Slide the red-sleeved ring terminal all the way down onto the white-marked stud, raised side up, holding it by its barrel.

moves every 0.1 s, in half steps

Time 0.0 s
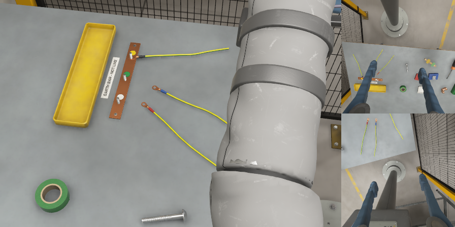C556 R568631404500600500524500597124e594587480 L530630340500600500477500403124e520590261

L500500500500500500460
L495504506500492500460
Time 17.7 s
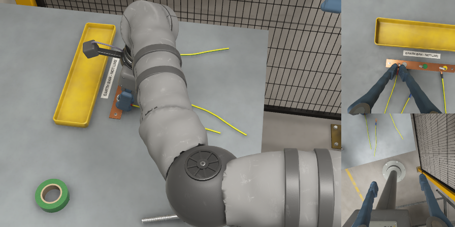C556 R568631404500600500524500597124e594587480 L471700389473596506522501598005e510624306

hold
hold
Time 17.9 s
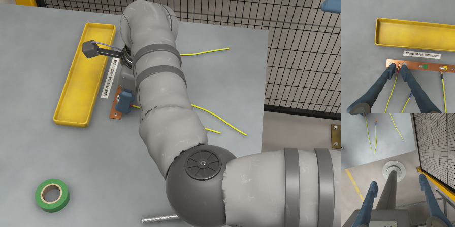C556 R568631404500600500524500597124e594587480 L471700389473596505522501598016e510624306

hold
L500500500
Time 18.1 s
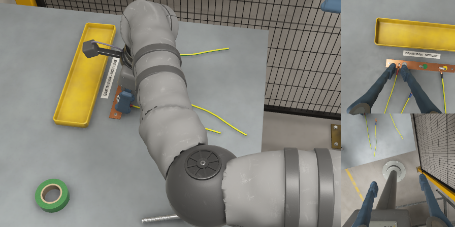C556 R568631404500600500524500597124e594587480 L471700389473596506522501598016e510624306

L503490500
L506474500
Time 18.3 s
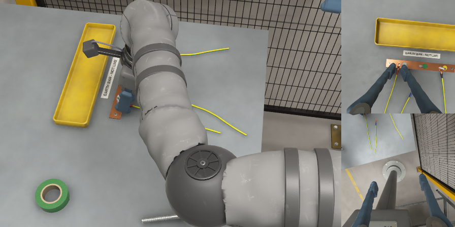C556 R568631404500600500524500597124e594587480 L471700389473596506522501598016e510624306

L511442499
L517416496
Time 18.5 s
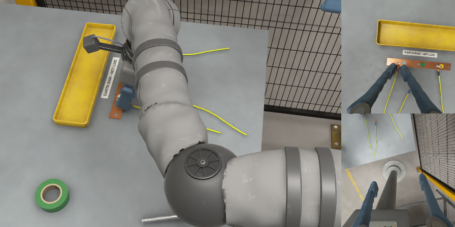C556 R568631404500600500524500597124e594587480 L472695389473596506522500598016e510622305

L521402494
L521408494
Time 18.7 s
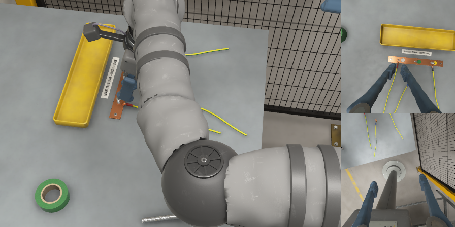C556 R568631404500600500524500597124e594587480 L474686388472596506522500598016e509617304

L515436497
L510466498
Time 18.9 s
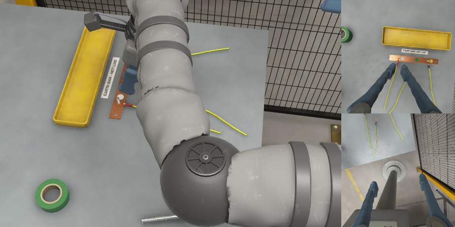C556 R568631404500600500524500597124e594587480 L475681388472596506522500598016e509613303

hold
hold
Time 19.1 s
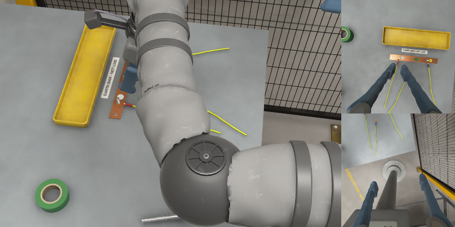C556 R568631404500600500524500597124e594587480 L476680388473596506522500598016e509612302

hold
hold
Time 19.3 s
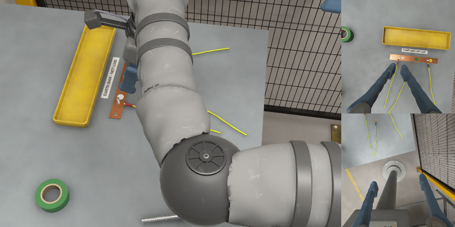C556 R568631404500600500524500597124e594587480 L476680388473596506522501598016e509612302

hold
hold
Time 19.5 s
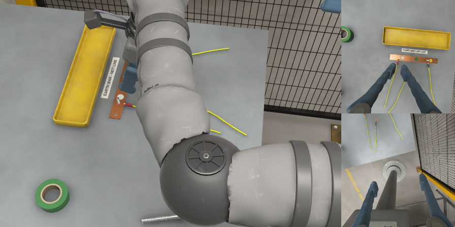C556 R568631404500600500524500597124e594587480 L476680388473596506522501598016e509612303

hold
hold
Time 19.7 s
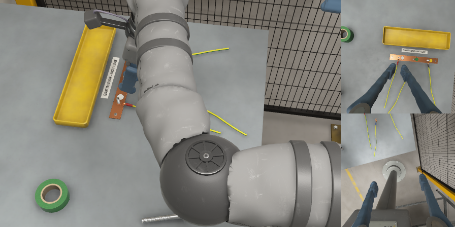C556 R568631404500600500524500597124e594587480 L476680388473596506522501598016e509612303

done
